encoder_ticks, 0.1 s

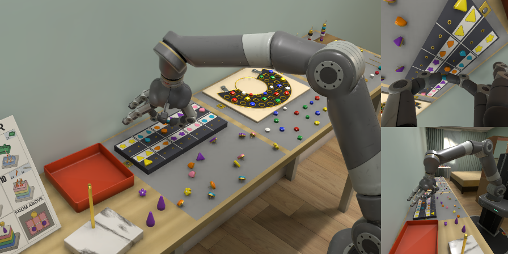R joints 28 28 21 81 -44 75 -34, 677 -206 72, 14 -23 -96, 98 19 10, 8, tips 0 -17 158, 30 114 166, 0 14 160, -30 113 166. Torso joints 505. Base. Camera 217 899 939, 27 -76 -59, -93 -37 5
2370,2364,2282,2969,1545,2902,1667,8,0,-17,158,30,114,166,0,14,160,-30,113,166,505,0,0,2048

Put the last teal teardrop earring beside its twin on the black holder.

2366,2366,2300,2983,1528,2842,1592,0,0,-16,157,30,115,165,0,11,159,-30,114,165,505,0,0,2048
